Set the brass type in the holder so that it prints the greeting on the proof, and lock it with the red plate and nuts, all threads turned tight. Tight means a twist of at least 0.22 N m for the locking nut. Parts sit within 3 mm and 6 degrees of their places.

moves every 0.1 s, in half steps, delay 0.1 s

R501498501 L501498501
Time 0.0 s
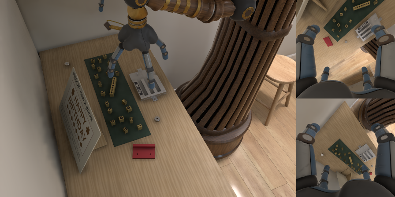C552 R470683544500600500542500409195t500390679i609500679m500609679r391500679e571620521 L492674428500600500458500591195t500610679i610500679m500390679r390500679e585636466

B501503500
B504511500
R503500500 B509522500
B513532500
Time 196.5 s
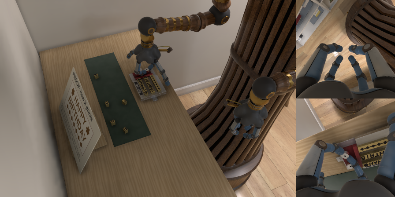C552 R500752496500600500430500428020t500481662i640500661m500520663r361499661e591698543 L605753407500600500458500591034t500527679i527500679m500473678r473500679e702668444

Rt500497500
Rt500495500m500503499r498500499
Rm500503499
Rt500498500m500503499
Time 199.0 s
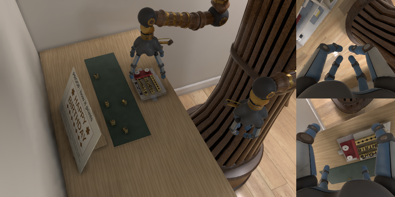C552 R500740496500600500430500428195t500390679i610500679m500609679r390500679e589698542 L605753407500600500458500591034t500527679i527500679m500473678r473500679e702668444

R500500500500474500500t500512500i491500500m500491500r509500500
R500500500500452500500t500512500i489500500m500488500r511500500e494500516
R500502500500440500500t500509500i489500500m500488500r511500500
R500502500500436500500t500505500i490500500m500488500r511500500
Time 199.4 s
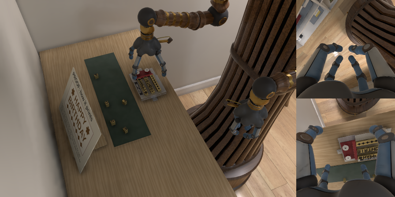C552 R500740496500600500445500416179t500401679i601500679m500600679r399500679e588698543 L605753407500600500458500591034t500527679i527500679m500473678r473500679e702668444

R501502501500434500500t500504500i490500500m500488500r511500500
R503502500500432500500t500505500i490500500m500488500r511500500
R500504500500432500500t500506500i490500500m500488500r511500500
R500504500500430500500t500507500i490500500m500488500r511500500
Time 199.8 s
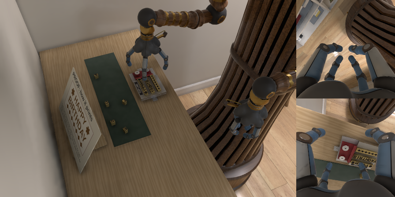C552 R500741496500600500494500400158t500408679i589500679m500586679r412500679e587698546 L605753407500600500458500591034t500527679i527500679m500473678r473500679e702668444

R500502500500430500500t500508500i489500500m500488500r511500500
R501502501500430500500t500509500i489500500m500488500r511500500
R501502501500430500500t500509500i489500500m500488500r511500500
R500502500500430500500t500509500i489500500m500488500r512500500
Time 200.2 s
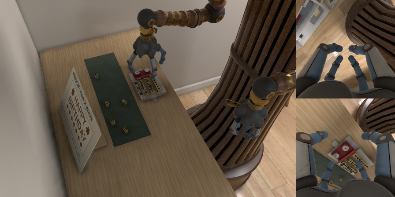C552 R500742496500600500552500415130t500420679i574500679m500569679r427500679e585697549 L605753407500600500458500591034t500527679i527500679m500473678r473500679e702668444

R500502500499430501500t500509500i488500500m500488500r512500500
R500502500499430501500t500509500i488500500m500488500r512500500
R500502500500430500500t500511500i488500500m500488500r513500500
R500502500500430500500t500512500i487500500m500488500r513500500
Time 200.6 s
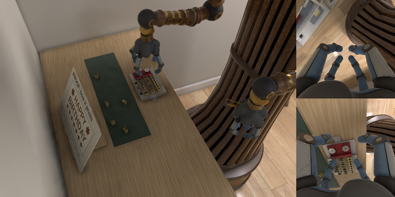C552 R500742496500600500586500448108t500430679i562500679m500557679r439500679e583697552 L605753407500600500458500591034t500527679i527500679m500473678r473500679e702668444

R500502500500430500500t500512500i487500500m500488500r513500500e486494528
R501502501500432500500t500513500i487500500m500488500r513500500
R500502500500434500500t500513500i486500500m500487500r513500500
R500502500500436500500t500513499i486500499m500487499r513500499
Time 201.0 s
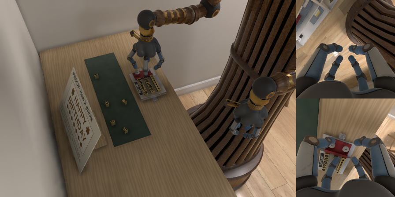C552 R500743496500600500600500500078t500445679i547500680m500543679r455500679e580696557 L605753407500600500458500591034t500527679i527500679m500473678r473500679e702668444

R500502500499438501500t500513499i486500499m500487499r514500499
R500502500499446501500t500513500i487500500m500487500r513500500
R501504501500468500500t500512500i488500500m500489500r512500500e485492522
R501508501t500512500i488500500m500495500r511500500
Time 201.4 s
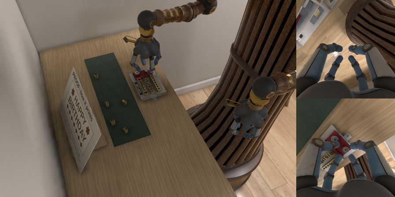C552 R500744496500600500588500547042t500464679i529500679m500526679r472500679e576694563 L605753407500600500458500591034t500527679i527500679m500473678r473500679e702668444

R500506500t500512500i493500500m500495500r506500500
Rt500512500i495500499r504500499
Rt500506497i489500495m500488495r511500495
Rt500502500i498500500m500498500r501500500
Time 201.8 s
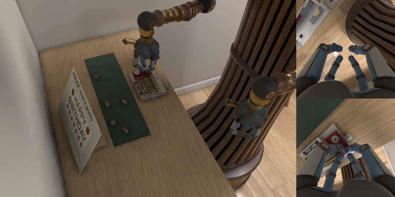C552 R500745496500600500587500549021t500479679i520500679m500520679r481500679e576694564 L605753407500600500458500591034t500527679i527500679m500473678r473500679e702668444

Rt500504501i498500501m500498501r502500501e495498509
R503504500t500502502i499500502m500499502r501500502
R503508500t500505500i496500500m500496500r504500500e492494517
R501510501t500506500i494500500m500494500r506500500e488492522
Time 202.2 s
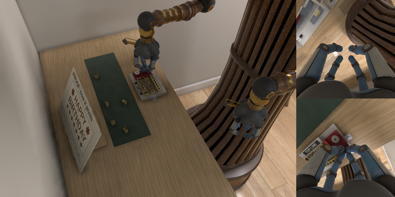C552 R500745496500600500587500549015t500482679i516500679m500516679r484500679e575693565 L605753407500600500458500591034t500527679i527500679m500473678r473500679e702668444

R501508501500506500500i494500500m500495500r506501500e492494515
R500510500500546500500t500506500i494500500m500494500e512504490
R500512500500588500500t500506500i492500499m500493499r508501499e532514467
R500514500500606500500t500507499i497501498m499498498r504500498
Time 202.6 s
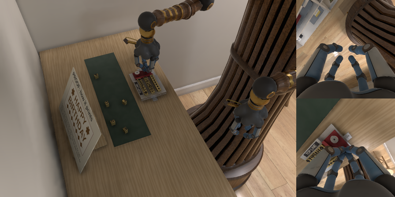C552 R500745496500600500593500536006t500487680i513499681m501513680r487500681e574693566 L606753407500600500458500591034t500527679i527500679m500473678r473500679e702668444

R500514500500610500500t500510493i484501490m499484490r516500490
R499516501501608499500t500520485i469501478m500470478r531500478
R500514500501606499500t500529477i457500465m499457465r543500465 L500498500
R500514500501606499500i456500464m500456464r544500464
